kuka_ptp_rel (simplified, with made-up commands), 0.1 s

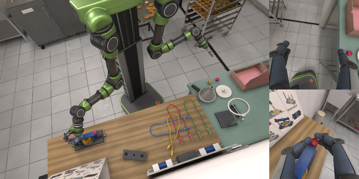R joints 75 0 109 26 -67 66, 233 -750 1008, -5 -81 -58, -93 -18 33, 11, tips 0 -15 145, 12 9 144, -12 17 147. L joints 72 -17 125 41 -77 79, 267 573 975, 17 55 -82, 95 -30 0, 126, tips 0 75 145, 12 -74 147, -12 -74 147. Torso joints 717. Base. Camera 740 -430 2047, -45 22 -87, 59 80 -10

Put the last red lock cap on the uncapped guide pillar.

R: PTP_REL {A1 0.06, A2 -0.07, A3 -0.36, A4 0.12, A5 0.36, A6 -0.26}
R: GRIP(0.0)
